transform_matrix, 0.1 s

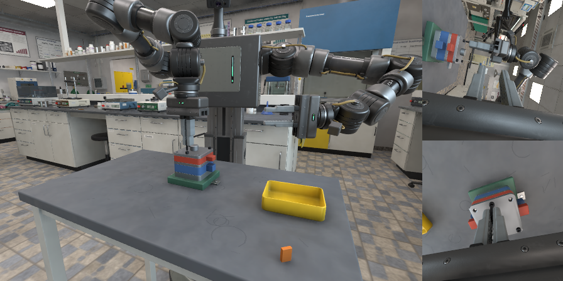R 445 11 130, 0 0 -100, -26 -96 0, 4. L 403 226 200, 26 -97 0, 0 0 100, 24. Camera 987 234 267, -94 -27 -23, -27 96 0
right matrix: 0.964 -0.264 0.002 0.445 -0.264 -0.964 0.000 0.011 0.002 0.000 -1.000 0.130; gripper: 0.004
left matrix: 0.966 0.002 0.259 0.403 0.259 0.000 -0.966 0.226 -0.002 1.000 0.000 0.200; gripper: 0.024

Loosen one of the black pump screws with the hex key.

right matrix: 0.967 -0.256 0.001 0.445 -0.256 -0.967 0.000 0.011 0.001 0.000 -1.000 0.127; gripper: 0.000
left matrix: 0.966 0.002 0.260 0.403 0.260 0.001 -0.966 0.226 -0.002 1.000 0.000 0.200
